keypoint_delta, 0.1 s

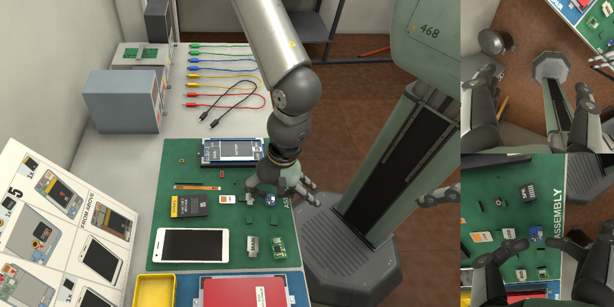R 115 601 375, 1 100 0, 100 -1 0, 23, tips 0 -21 129, 23 102 130, 0 20 130, -23 102 130. L 343 370 167, 0 100 0, -57 0 82, 126, tips 0 76 145, 23 -74 147, 0 -74 147, -23 -74 147. Base. Camera 625, 2 76 65, 100 -3 0

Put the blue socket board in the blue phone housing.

R500502500495501501504501501t500500500i500500500m500499500r500500500 L500500500500500501500500501 B500500500
